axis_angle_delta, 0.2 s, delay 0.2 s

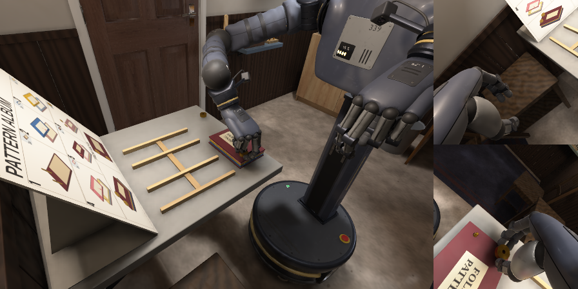R 468 -11 44, 0 1 -100, -25 97 1, 18, tips 13 29 124, 24 62 125, 6 62 125, -10 43 56, -22 42 50. L 450 235 235, 0 0 -100, -100 0 0, 34, tips 15 -23 125, 24 -71 126, 6 -71 126, -10 -40 66, -21 -39 60. Base. Camera 800 366 451, -42 -67 -61, -86 51 4

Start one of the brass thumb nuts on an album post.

right position: 0.0 0.0 -0.1; rotation: -0.01 0.00 -1.00 24.3; gripper: 0.3; thumb: 0.3 1.5 -0.4; index: -0.1 -0.7 -0.2; middle: 0.0 -0.6 -0.2; ring: 0.0 0.0 0.0; little: 0.0 0.0 0.0
left position: 0.0 0.1 0.0; gripper: 3.4; thumb: 0.0 0.0 0.0; index: 0.0 0.0 0.0; middle: 0.0 0.0 0.0; ring: 0.0 0.0 0.0; little: 0.0 0.0 0.0
base: 0.0 0.0 0.0
